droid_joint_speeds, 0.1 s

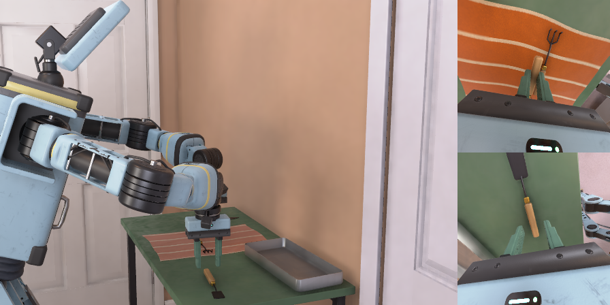R joints 89 59 -87 111 -106 80 150, 434 -296 47, 0 0 -100, -99 11 0, 41. L joints 98 3 -94 68 82 -81 -24, 519 -28 60, -1 0 -100, -100 -1 1, 14. Torso joints 464. Base. Camera 1 -1653 579, 34 93 -17, 94 -34 0

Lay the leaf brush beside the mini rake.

[-0.05, -0.02, -0.01, -0.03, -0.04, -0.04, 0.00, 0.63, -0.06, -0.02, -0.02, -0.09, -0.03, 0.05, -0.11, 1.00, 0.000, 0.000, 0.000, 0.00]
